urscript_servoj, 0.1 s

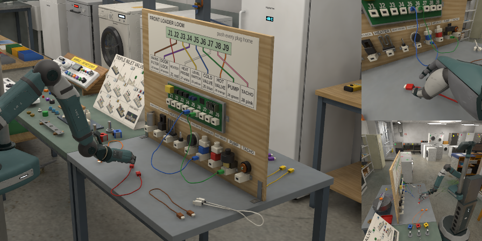R joints -75 47 115 -42 62, 182 604 53, -38 66 -65, 86 50 1, 19, tips 15 24 125, 15 70 126, 6 44 74. Torso joints 668. Base. Camera 1729 -933 995, -60 73 -33, 78 63 -1
servoj([-1.3112, 0.8272, 2.0145, -0.7323, 1.0858])
rq_move(206)
set_thumb([0.015, 0.024, 0.125])
set_index([0.015, 0.070, 0.126])
set_middle([0.006, 0.044, 0.074])
set_torso([0.668])
set_base([0.000, 0.000, 0.0000])

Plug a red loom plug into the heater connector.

servoj([-1.3327, 0.9221, 1.9014, -0.7144, 1.1032])
rq_move(205)
set_thumb([0.015, 0.023, 0.125])
set_index([0.015, 0.071, 0.126])
set_base([0.000, 0.000, 0.0005])
